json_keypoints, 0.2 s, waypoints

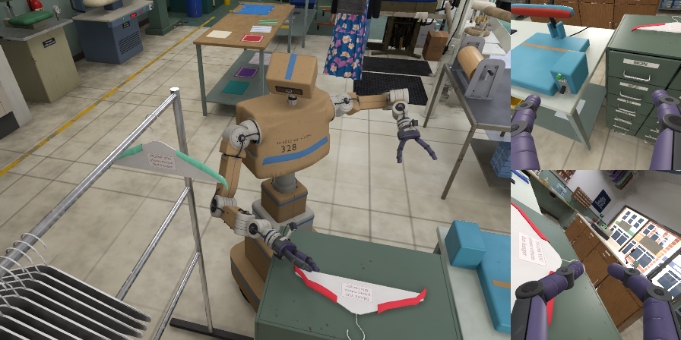R 630 -349 95, 98 19 6, 11 -77 63, 26, tips 0 -22 146, 0 21 146. L 455 325 154, 81 -35 -46, -41 -91 -2, 126, tips 0 75 146, 0 -74 147. Camera 1114 -836 979, -68 41 -61, 51 86 0
{"right": {"points": [512.5, -372.3, 88.4, 627.4, -331.5, 80.8, 632.7, -367.0, 109.9], "thumb": [0.0, -21.6, 146.2], "index": [0.0, 21.2, 146.2]}, "left": {"points": [357.0, 367.7, 208.7, 425.0, 258.7, 151.9, 484.5, 392.1, 155.1], "thumb": [0.0, 74.6, 146.0], "index": [0.0, -74.1, 146.5]}}

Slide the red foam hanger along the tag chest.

{"right": {"points": [571.7, -365.4, 98.4, 675.7, -306.4, 73.0, 692.1, -344.7, 93.9], "index": [0.0, 21.9, 146.4]}, "left": {"points": [357.2, 367.4, 208.7, 425.2, 258.4, 151.9, 484.8, 391.8, 155.2]}}
